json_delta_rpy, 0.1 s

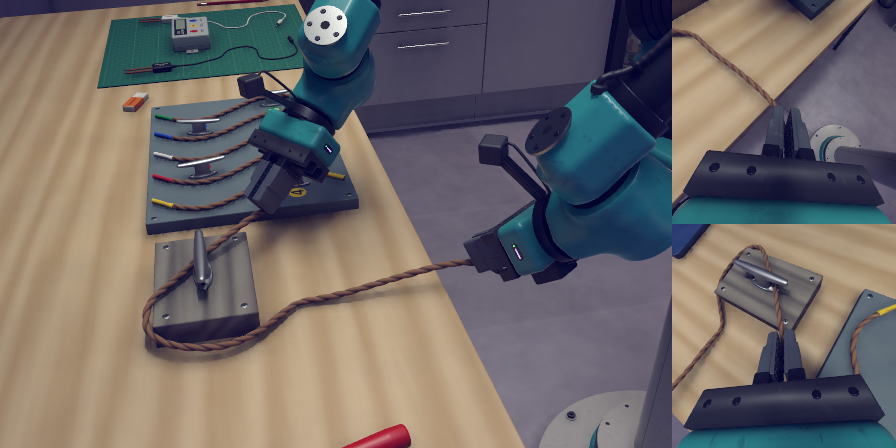R 793 -102 917, 73 30 -61, 38 -92 0, 6. L 615 108 905, 26 -73 -63, -94 -33 0, 6. Camera 1045 661 1383, -35 -77 -54, -90 43 -3

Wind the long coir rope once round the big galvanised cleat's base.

{"right": {"position": {"x": -1.3, "y": 8.3, "z": 0.5}, "rotation": {"roll": -0.1, "pitch": 0.2, "yaw": -1.0}, "grip": 0.00}, "left": {"position": {"x": -6.2, "y": -2.1, "z": -0.3}, "rotation": {"roll": 0.2, "pitch": 0.0, "yaw": -0.2}, "grip": 0.00}}
